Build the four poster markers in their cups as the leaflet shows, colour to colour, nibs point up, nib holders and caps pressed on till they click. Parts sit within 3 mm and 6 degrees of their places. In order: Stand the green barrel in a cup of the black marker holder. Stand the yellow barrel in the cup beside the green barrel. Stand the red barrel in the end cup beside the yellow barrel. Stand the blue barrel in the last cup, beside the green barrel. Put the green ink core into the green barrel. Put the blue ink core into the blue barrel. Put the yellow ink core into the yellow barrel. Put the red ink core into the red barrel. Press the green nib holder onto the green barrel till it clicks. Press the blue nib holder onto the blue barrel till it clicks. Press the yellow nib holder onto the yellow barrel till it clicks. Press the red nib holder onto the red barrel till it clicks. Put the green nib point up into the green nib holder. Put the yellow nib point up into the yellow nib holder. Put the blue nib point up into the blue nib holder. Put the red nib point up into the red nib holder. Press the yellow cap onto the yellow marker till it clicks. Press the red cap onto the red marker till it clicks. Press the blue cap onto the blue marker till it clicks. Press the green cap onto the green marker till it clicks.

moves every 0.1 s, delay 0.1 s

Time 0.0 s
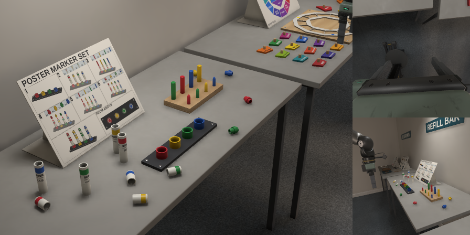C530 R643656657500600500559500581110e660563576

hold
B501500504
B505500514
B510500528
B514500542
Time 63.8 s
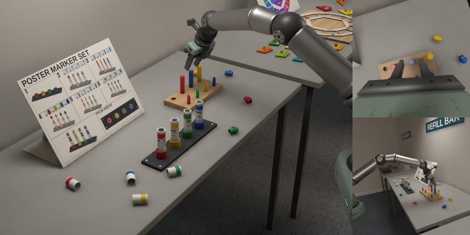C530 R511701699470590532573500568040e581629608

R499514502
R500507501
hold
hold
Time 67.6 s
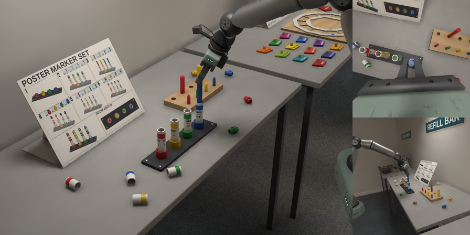C530 R515681627458590514530499595017e607591571

R500524500
R500528500
R500527500
R500523500
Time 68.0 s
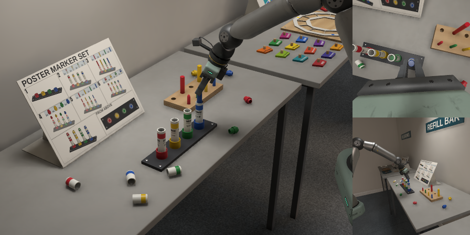C530 R515692627458590514530499595017e604593574

R501515500
R500507500
R500503500
hold
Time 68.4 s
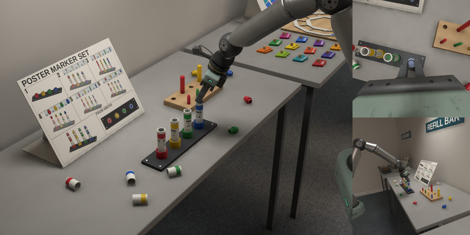C530 R515698627458590514530499595017e601595576

hold
hold
R500500500500500500519
hold
hold
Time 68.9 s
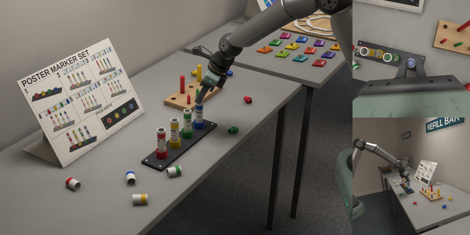C530 R515698627458590514530499595035e601595576

hold
hold
hold
R500488504
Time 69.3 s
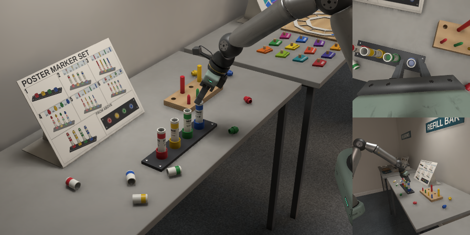C530 R515698627458590514530499595036e601595576

R501478510500501500504
R502477526500505500500
R502482542500508500500
R502488549500509500500
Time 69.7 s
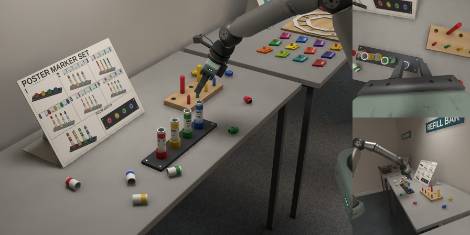C530 R516690635459590516535499594040e603594576

R503492552500511500500
R502496552500511500500
R502499552500511500500
R503501552500511500500
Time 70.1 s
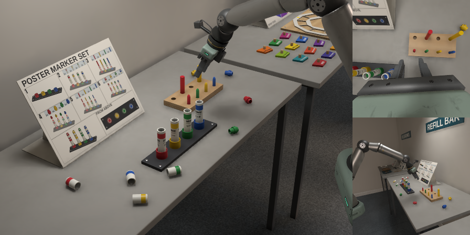C530 R517687658462590522549500587040e598599584

R503502552500511500500
R502504552500511500500
R502506552501511501500
R501509551501511501500
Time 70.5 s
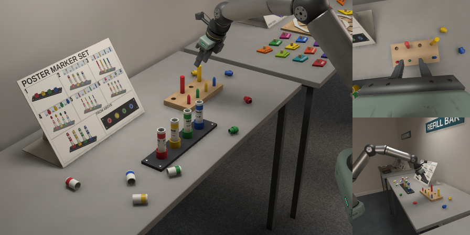C530 R519688681467590527563500577040e592608595

R501511551500511500500
R501516549500510500500
R501519544501510500500
R499520532501507501500
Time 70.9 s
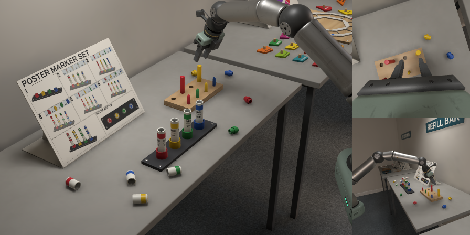C530 R521694704472590533575500566040e586623608

R498519518
R500511508
R499504502500500500500
hold
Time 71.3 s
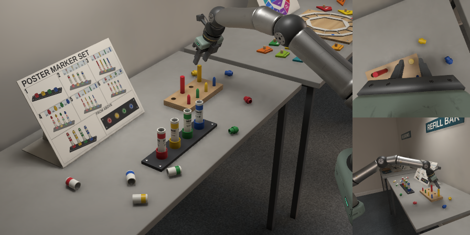C530 R520701711473590534578500563040e584633615

hold
R499507501
R498514502
R498513502
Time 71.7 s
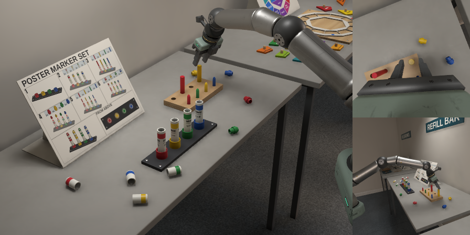C530 R520703711473590534578500562040e584635616

R499506501
R500503500
hold
hold
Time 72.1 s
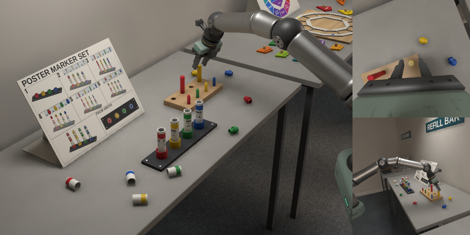C530 R520706712473590534578500562040e583637617

R500499500500500500460
hold
hold
hold
